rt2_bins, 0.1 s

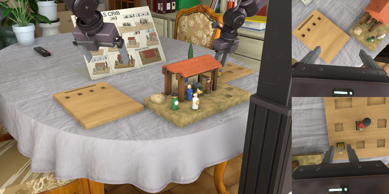R 332 -247 835, 26 0 -97, -1 -100 0, 35. L 278 317 991, 30 -44 -85, -83 -56 0, 110. Base. Camera -487 718 1252, 74 -52 -42, -58 -81 -2

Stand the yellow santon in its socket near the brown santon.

0 128 128 124 128 128 128 173 128 128 128 128 128 128 0 128 128 128
